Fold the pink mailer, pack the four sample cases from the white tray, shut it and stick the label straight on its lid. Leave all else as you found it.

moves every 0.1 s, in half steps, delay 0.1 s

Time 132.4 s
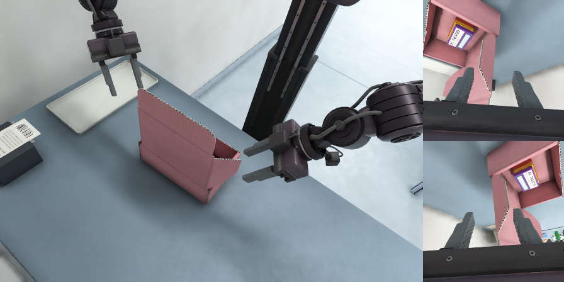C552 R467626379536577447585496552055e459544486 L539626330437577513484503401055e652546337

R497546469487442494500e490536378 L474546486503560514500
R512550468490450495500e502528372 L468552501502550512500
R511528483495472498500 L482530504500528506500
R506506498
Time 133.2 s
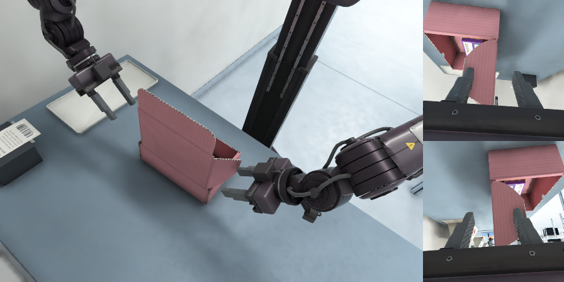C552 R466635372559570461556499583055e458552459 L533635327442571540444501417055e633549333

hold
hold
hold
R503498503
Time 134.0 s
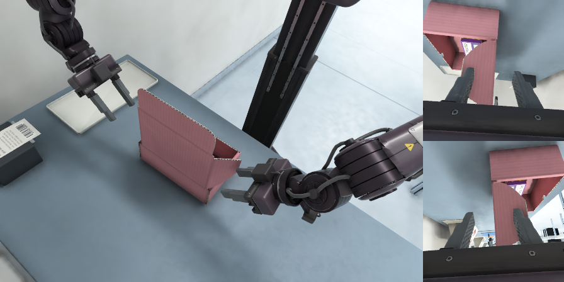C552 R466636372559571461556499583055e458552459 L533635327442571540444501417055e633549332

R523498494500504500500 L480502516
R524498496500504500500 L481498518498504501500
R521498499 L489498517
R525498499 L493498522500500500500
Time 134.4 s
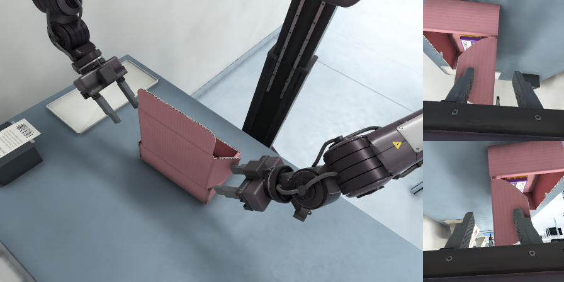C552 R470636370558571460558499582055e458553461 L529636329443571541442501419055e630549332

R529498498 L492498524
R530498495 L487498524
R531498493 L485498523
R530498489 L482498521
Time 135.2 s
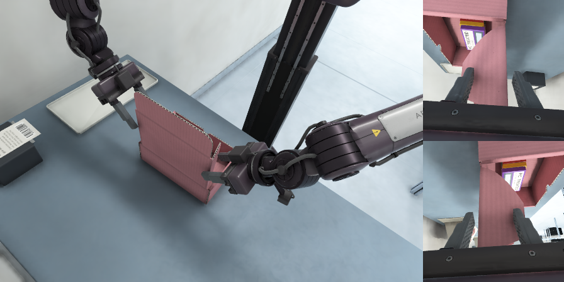C552 R480636367558571460558498582055e459555462 L522636337443571542442501419055e626552333

R513498484 L485500505
R509500490 L491498503
hold
R503498501 L503498501
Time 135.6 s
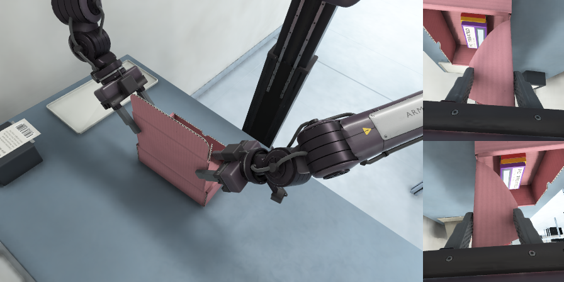C552 R482636364558571460558498582055e460556459 L519636338443571542442501419055e623552333

hold
R503498501500500500460 L503498501500500500460
R506498498500500500460 L499500503500500500460
R508498493499500503460 L493500505500500500460
R505498492 L492498503
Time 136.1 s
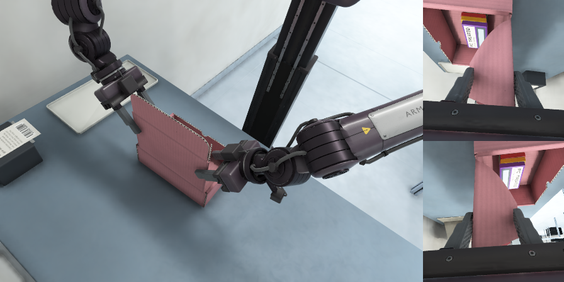C552 R482636363558571460557499582055e460556459 L518636338443571542442501419055e623552333

R502498493500500500500 L495498498
R499500496500500500460 L498498494499498503460
R499500498500500500471 L501498496501500502490
L502498499500500500490
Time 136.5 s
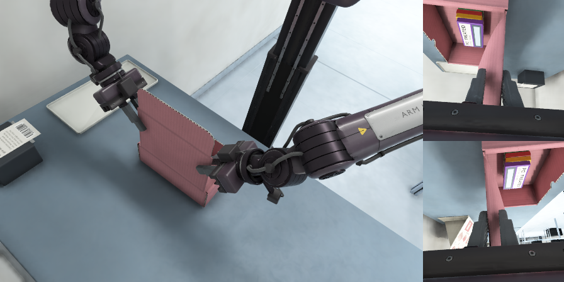C552 R482636361558571460557499582008e460556457 L517636337442571541442501418014e622552333

L503498501498500501495
R505500507495502504500 L506500506495500504495
R510500511488502509500 L509500512488500509475
R516504520476500517500 L514502520476500517500e546504503
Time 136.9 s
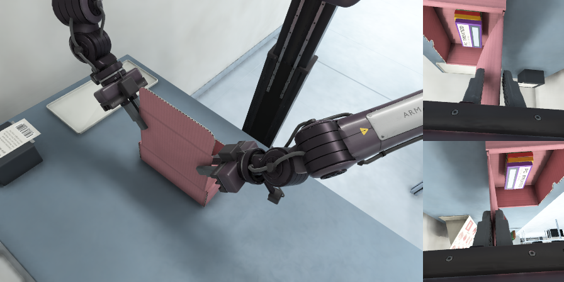C552 R482636362556571458558503582005e460556459 L517636338441571540442497419024e623552333

R523506528466500523500 L521504529467500525500e564508506
R524510532460502530500 L526508535460500530500e571516514
R525516533456502531500 L526512535457498533500e565524521
R524520532454502532500 L523518534457498533500
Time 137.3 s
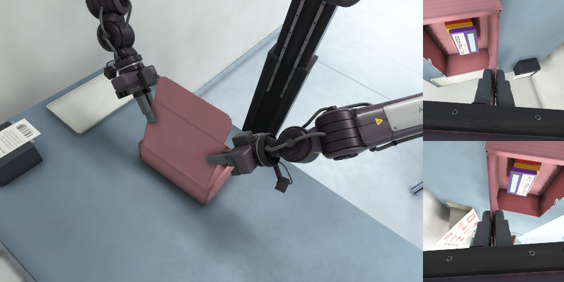C552 R487637368544567440553535577005e460555475 L522638343428567521445465424006e636554335

R522522530454502532500 L521522533457500533500
R520524525457502528500 L519524529460500531500
R518524521458502526500 L515524524464500530500
R515522518465502521500 L514522520469500526500
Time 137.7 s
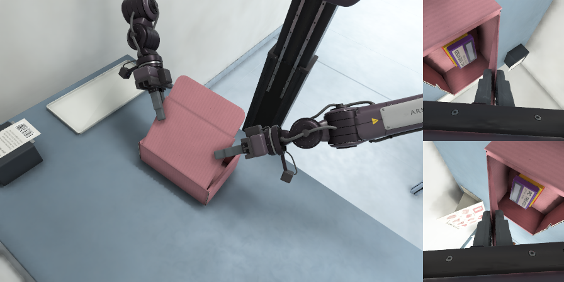C552 R491642374530552420541569560005e463555487 L526643349414552501458431442006e646561341

R511518513472500517500 L511518517476500522500
R506510506484500510500 L506510511488500513500
R503502503494502502500
R502498499497502499500
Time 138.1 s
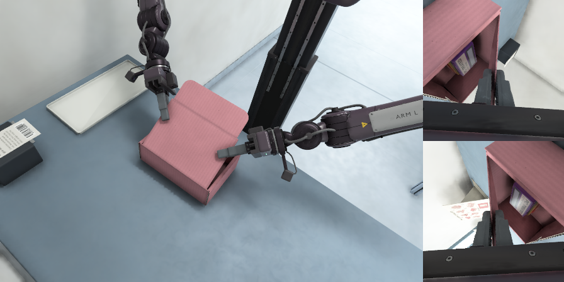C552 R493646377525542413532581548005e467560488 L528646352409541493466418454006e647568346

R502498499
hold
hold
L501498502501500502514
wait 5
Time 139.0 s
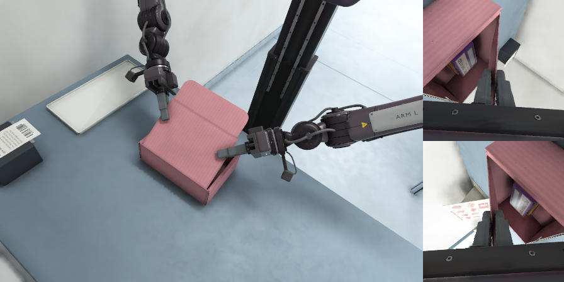C552 R493646377524542412533582548005e467560489 L528646352409541493466418454014e647568346

hold
hold
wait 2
L525484504502498499500
L567458508503498497500e558456496
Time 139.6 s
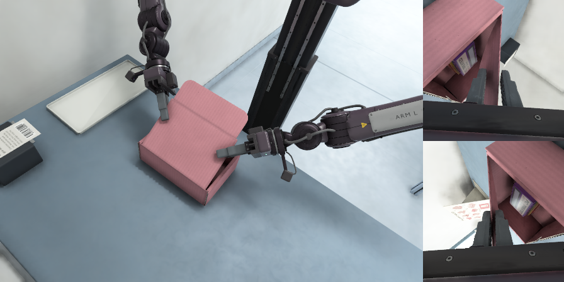C552 R493646377524541412533582547005e467560489 L528646352409541493466418453020e647568346

L572432516509492488500e570434494
L540410528518484479500e552434492
L497404544525480470500
L466418557527478464500
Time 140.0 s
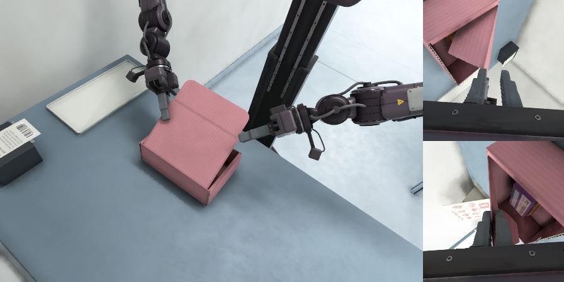C552 R493646377524541412533582547005e467561489 L539630357415552490462428442020e660556345

L442444570524478466500
L426476576519482470500
L417498577516484475500
L414510578513484478500e333558508
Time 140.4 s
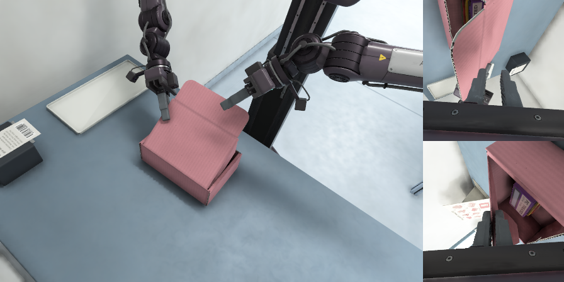C552 R493646377524541412533582547005e467561489 L525620372432572490457449425020e644558338

L414514580514486480500e334558535
L414514580516486479500e345556559
L438510563511490483500
L474502533505496492500
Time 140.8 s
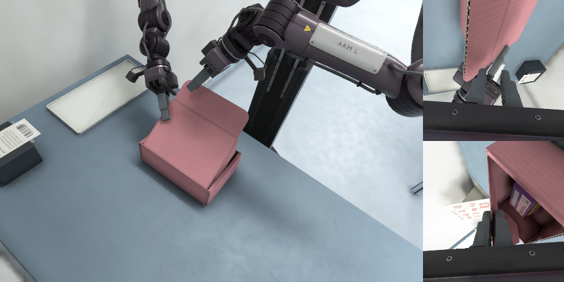C552 R493646377525541412533582547005e467561489 L505623389444583492459464416020e608571345

hold
hold
hold
hold
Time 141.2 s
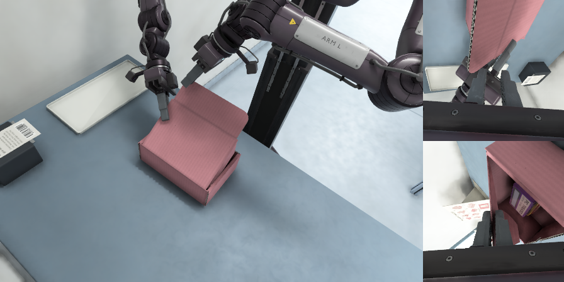C552 R493646377524542412532582548005e467561489 L504623391446584492459466415020e602573349

hold
L501500502
hold
L503500501
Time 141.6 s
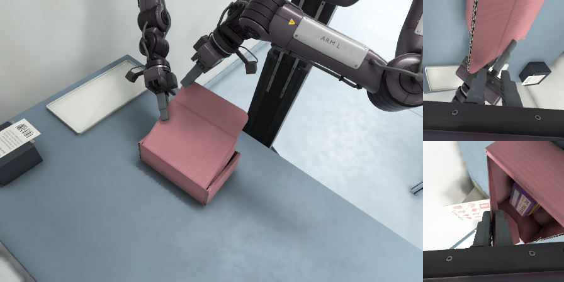C552 R492646377524541412533582547005e467561489 L503624391447584492459466415020e602573349

hold
hold
L506506506500500500480
L510514509
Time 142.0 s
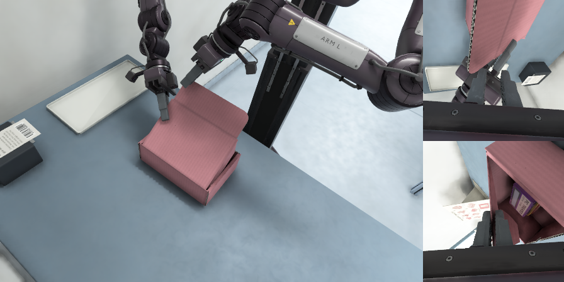C552 R493646377524541412533582548005e467561489 L503624391446584492459466415020e602573349

L510516509
L510514509
L513516512
L514518516
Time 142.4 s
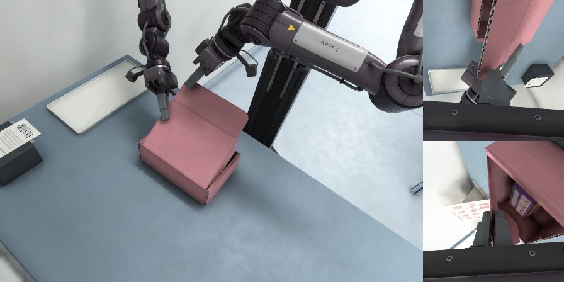C552 R493646377524541412533582547005e467561489 L505628393447584492459467415000e603574349

L515524518
L515532518
L512538515
L510542509
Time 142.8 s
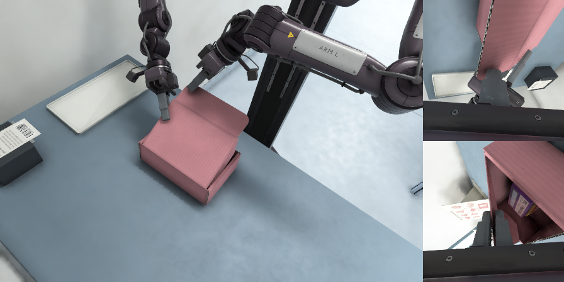C552 R493647377524542412532582548006e467561489 L507633396446584492460466415000e605575349

L506542504
L504542499e493494498
L501538496
L497534492
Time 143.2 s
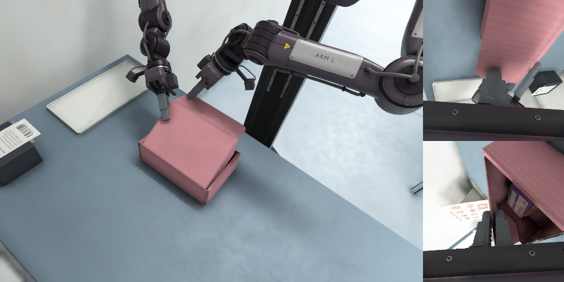C552 R493647377524542412532582548006e467561489 L507642396446584492460466415000e604574349

L497528491
L493526488
L492522484
L491518482
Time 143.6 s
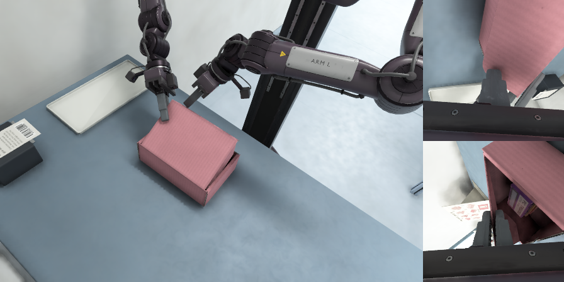C552 R492646377523542412532582547006e467561488 L505647393446584492460466415000e603573349

R505496502497500497500 L491514480
R506498504496500499500 L491512482
R506500504496500501500 L493508486
R506502506496498501500 L496504489
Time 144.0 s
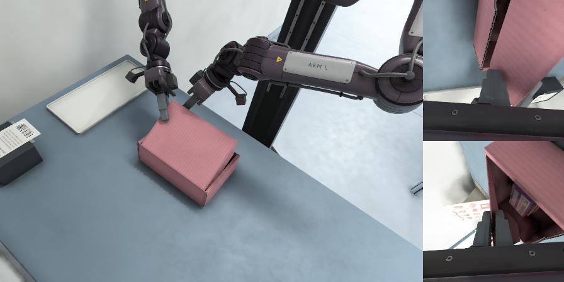C552 R492646376523540411532583545005e467561488 L503649390446584493459466415000e603573349

R507504508492498503500e502506493 L497506492
R508508510491500505500 L499510496
R508510510489500506500 L502510499
R510512509488498507500 L505510502
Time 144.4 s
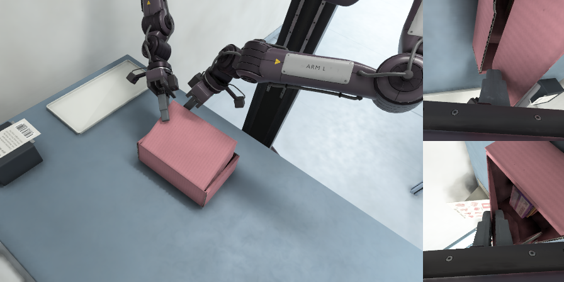C552 R493647377522536409528587541005e468563488 L502651389447584493459467415000e602573349

R510514509489498506500 L506508504
R509514512489500506500 L506506504
R509514512488500507500 L505502507
R509516512490500508500 L507498508
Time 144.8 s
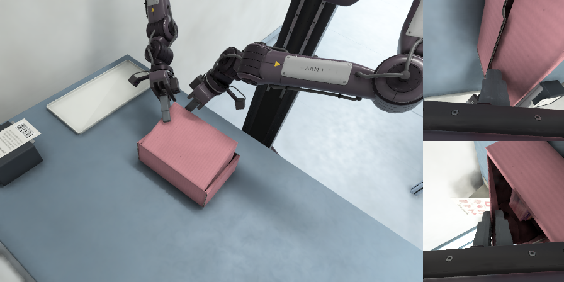C552 R493649378520529406523592533005e470566487 L504654391447584493459467415000e602574350

R508514510492498507500 L509480512
R507512508491498505500 L511462513e501494491
R504508505492500503500 L506454506
R504504505496502501500 L498456488
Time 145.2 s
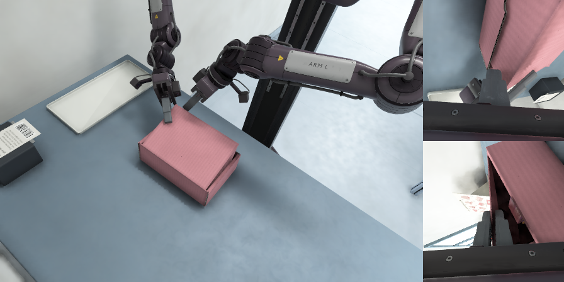C552 R494651379520523405518595527005e473570487 L505648393446584492459466415000e603574349

L497474450
R503502503498500501500 L500496419
L504510441
L505512483
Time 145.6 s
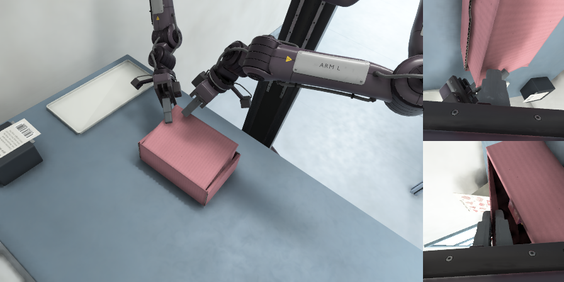C552 R494652379519523404518595526005e473572487 L504645381447584492460466415000e606571346

L504508505
hold
hold
hold
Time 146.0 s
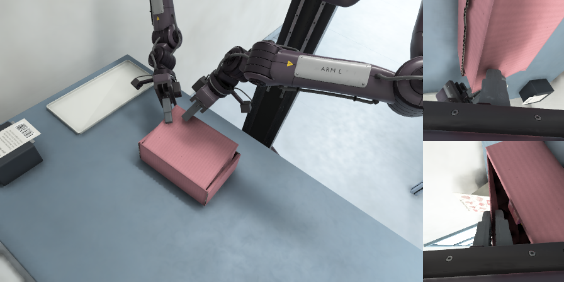C552 R494652379519523404517595526005e473572487 L505646381447584492459466415000e607571345

R502498499499500498515
hold
hold
hold
hold
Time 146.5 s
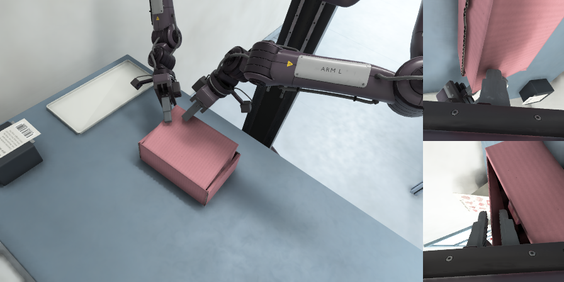C552 R494652379519523404518595526021e473572487 L505646381447584492459466415000e607571345

hold
hold
hold
R503496503
R499490528
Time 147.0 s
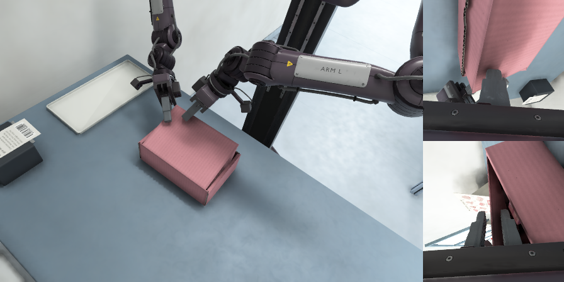C552 R494652379519522404518595526021e473572487 L505646381447584492459466415000e607571345

R492484554
R488484566 L502500499
R490482565
R490472565 L503508501
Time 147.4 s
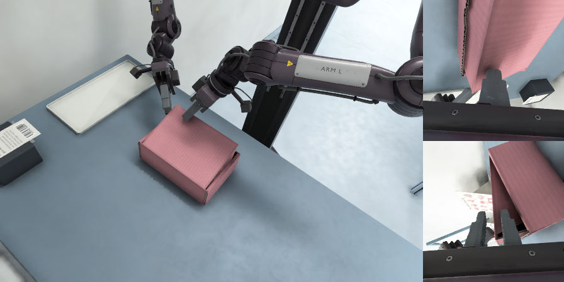C552 R492649391519522404518595526020e472567492 L505646381447584492459467415000e607571345

R492460560 L506516504
R496472536 L506522506
R500490511 L506524506e493502505
L506524506
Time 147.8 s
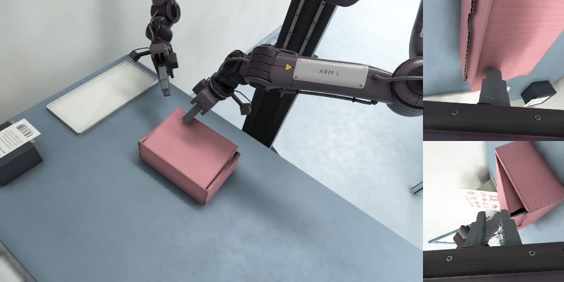C552 R490643401519522404518595526020e469557498 L505650382447584492459466415000e607572346

L506524506
L506524504
L506518504
L505512502
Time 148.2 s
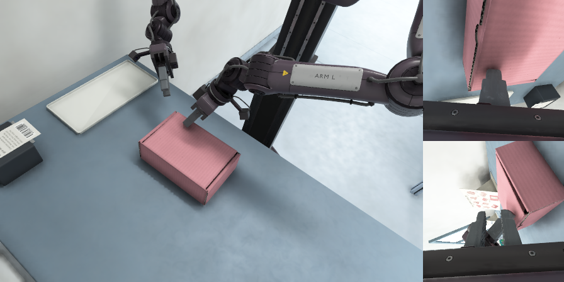C552 R490643400519522404518595526020e470557498 L506655383446584492459466415000e607573347

L504510501
hold
L504494499498502501500
L507464489493514498500
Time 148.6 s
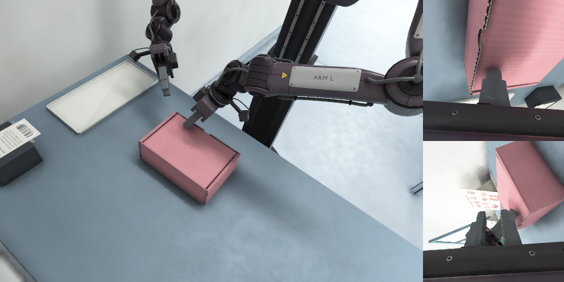C552 R490643401519522404518595526020e470557498 L506657383446584492459466415000e607573348

L511434477489526498500
L517446464483542495500e508444459
L522476456479554495500e503440463
L523492451476558494500
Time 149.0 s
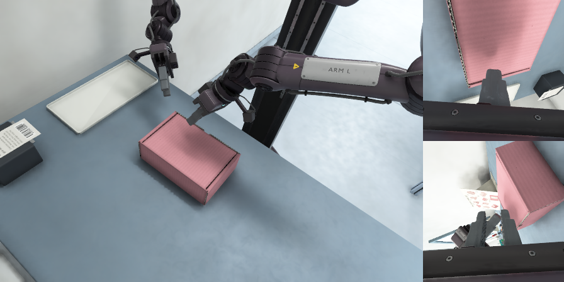C552 R490643400519522404518595526020e470557498 L509647377447585497439459432000e609566342

L523496451476558494500
L525496451476558494500
L525496452476558494500
L525496452475560494500
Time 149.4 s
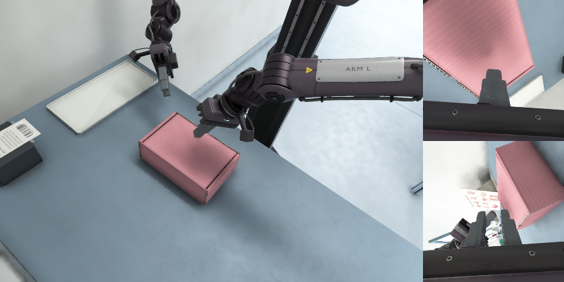C552 R490643400519522404518595526020e470557498 L514646366452588504415454474000e610554335

L525496451475558494500e493452486
L525496451476558494500e493454488
L525496451476558494500e490456491
L526496450476558494500e487458494
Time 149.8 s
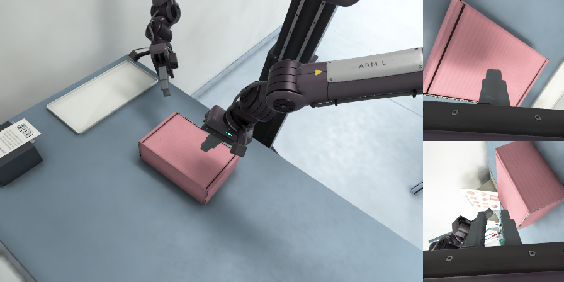C552 R490643400519522404518595526020e470557498 L519646355459591508412458523000e609544332

L523496453479554495500e488462496
L515498471486534497500
hold
hold
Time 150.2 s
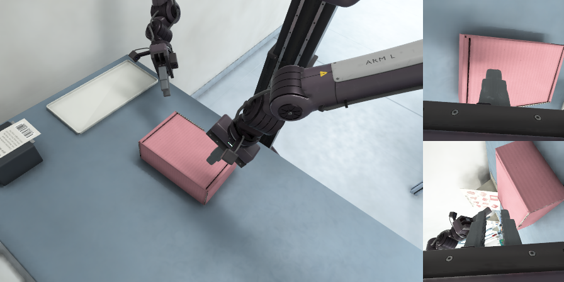C552 R490643400519522404518595526020e470557498 L522646347465593508423466555000e608536331

L503498501
hold
L504498501
L506498500
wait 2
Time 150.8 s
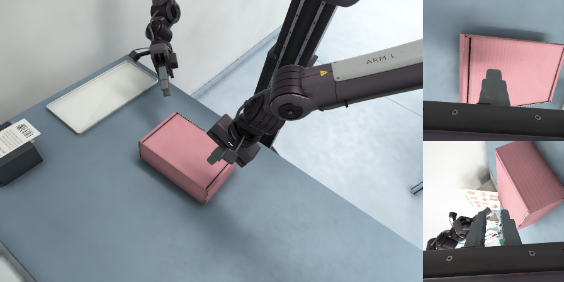C552 R490643401519522404518595526020e470557498 L523646347465593508423466554000e608536331

L503498501
hold
R475502494503508503510
R425508482506522506500
R393512475509532507500
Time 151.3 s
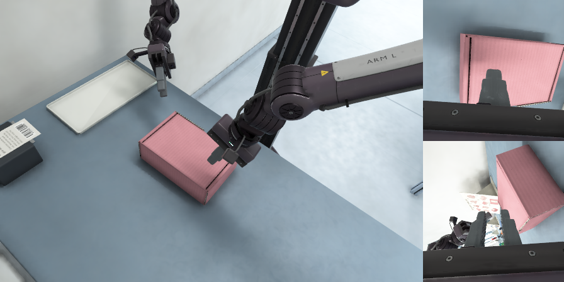C552 R485644399514524404518595526020e469557498 L523645347465593508423466554000e608536331

R386512473511534507500
R384510474513534506500
R384510474514536508500
R385512476512536509500
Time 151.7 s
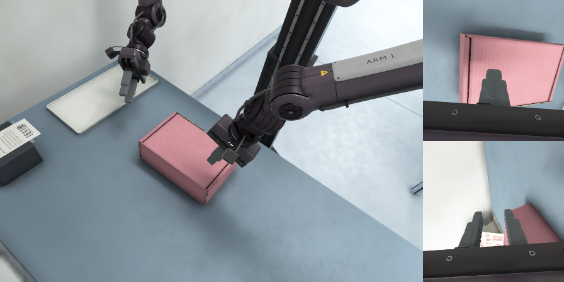C552 R459647393488532406521593529030e469558496 L523645347465593508423466554000e608536331

R387512477511534507500e496516472
R386510478511534507500
R383508477512536509500
R386510480514536508500
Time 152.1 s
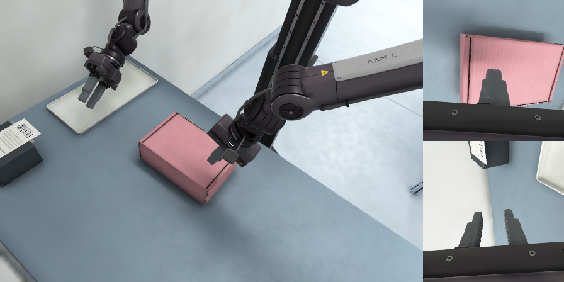C552 R433650387462538416523592531030e468562491 L523645347465593508423466554000e608536331

R388510479514534508500
R415508484510526505500
R464502494505514502500
hold
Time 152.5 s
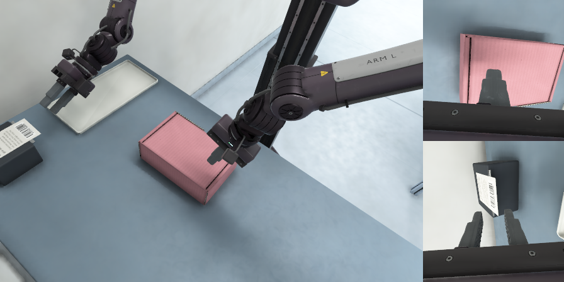C552 R411652383443542429527591533030e469567482 L523646347465593508423466554000e608536331

hold
hold
hold
R486510480500498500500
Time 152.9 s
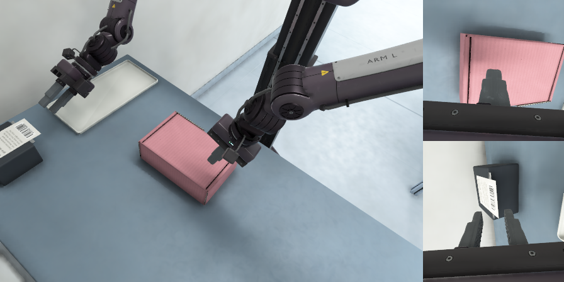C552 R411652384443542430526591533030e469568482 L523645347465593508423466554000e608536331

R468522458
R463526452
R469524456
R479516471
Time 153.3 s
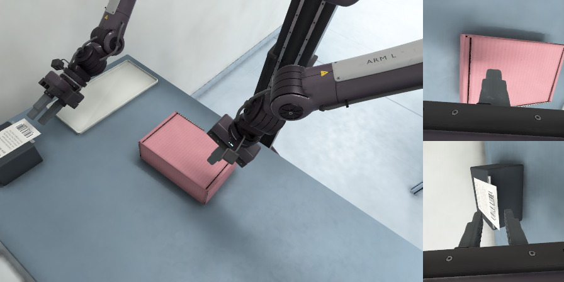C552 R404657375443542429526591533030e471573473 L523646347465593508423466554000e608536331

R490508484
R495502493
R499500496
R501500497500498500500
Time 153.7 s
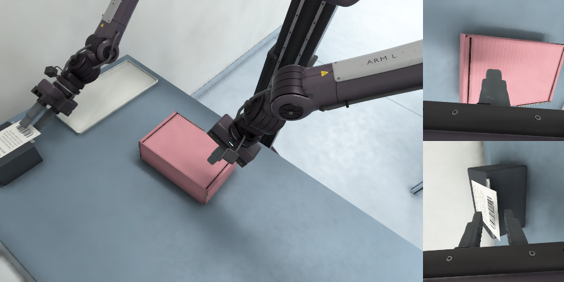C552 R401659371443542429526591533030e473577465 L523645347465593508423466554000e608536331

R502498499
hold
hold
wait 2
R503496503
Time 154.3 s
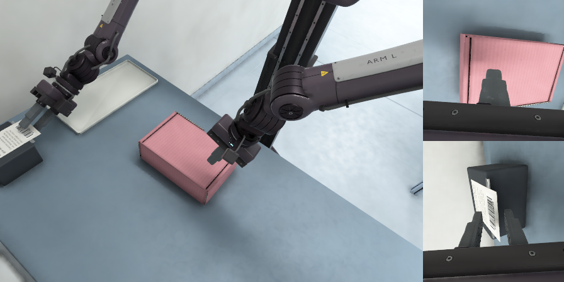C552 R401660371444542429526591533030e473577464 L523645347465593508423466554000e608536331

hold
hold
hold
R504496501500500500470
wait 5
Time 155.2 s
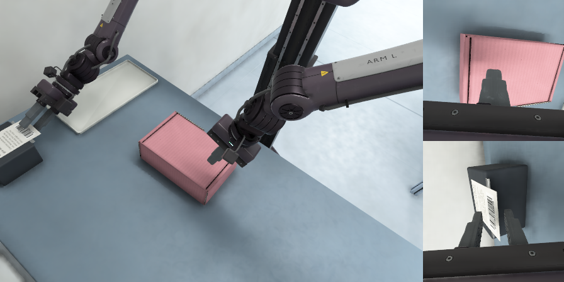C552 R401659371444542429526591533030e473577464 L523645347465593508423466554000e608536331

hold
hold
hold
hold
